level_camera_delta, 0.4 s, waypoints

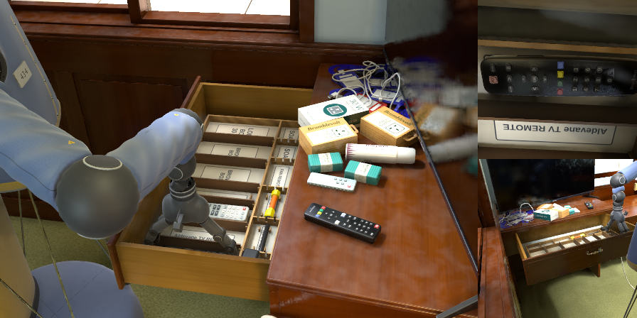R -186 1094 1084, 0 100 0, -97 0 23, 152, tips 0 -104 169, 15 108 166, -15 101 171. Base. Camera 1823, -4 61 79, 100 7 0

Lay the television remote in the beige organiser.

R500430500501499500500t500499500i500495504m500501499 B500500500
